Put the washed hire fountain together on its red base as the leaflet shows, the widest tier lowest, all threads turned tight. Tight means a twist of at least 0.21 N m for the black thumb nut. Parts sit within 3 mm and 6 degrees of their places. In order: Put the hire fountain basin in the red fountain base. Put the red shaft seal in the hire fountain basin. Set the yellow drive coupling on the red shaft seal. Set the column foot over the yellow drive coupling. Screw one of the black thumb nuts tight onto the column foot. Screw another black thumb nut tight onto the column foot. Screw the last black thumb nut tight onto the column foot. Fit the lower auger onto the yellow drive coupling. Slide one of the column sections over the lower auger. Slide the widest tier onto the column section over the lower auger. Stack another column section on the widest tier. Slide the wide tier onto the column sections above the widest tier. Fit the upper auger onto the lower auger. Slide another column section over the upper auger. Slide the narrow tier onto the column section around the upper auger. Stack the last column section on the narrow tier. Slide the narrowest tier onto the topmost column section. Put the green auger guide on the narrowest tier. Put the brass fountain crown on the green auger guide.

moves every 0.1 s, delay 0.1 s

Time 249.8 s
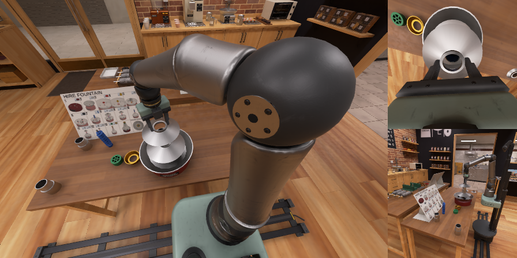C551 R462607340500600500585500553061e520521276

hold
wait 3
R500505501
R500512501
R500516501
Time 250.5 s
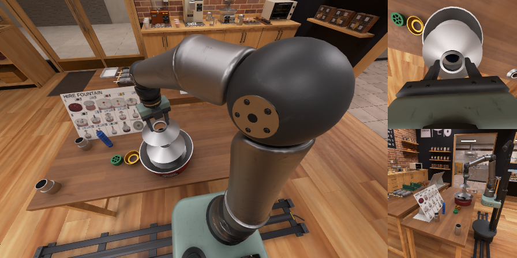C551 R462608340500600500585500553061e520521277

R500516500
R500515500
R500513500
R500511500
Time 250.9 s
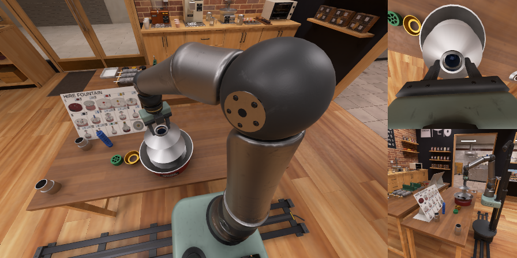C551 R462615340500600500585500553061e518521279

R500511500
R500511500
R501511500
R500510500
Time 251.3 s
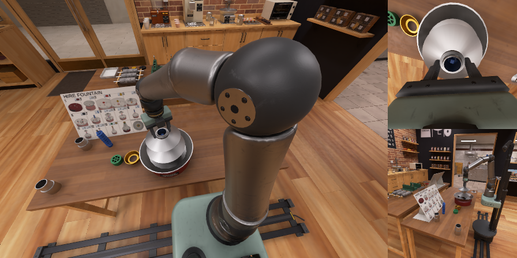C551 R462621340500600500585500553061e517522281

R500509500
R500505500
hold
hold
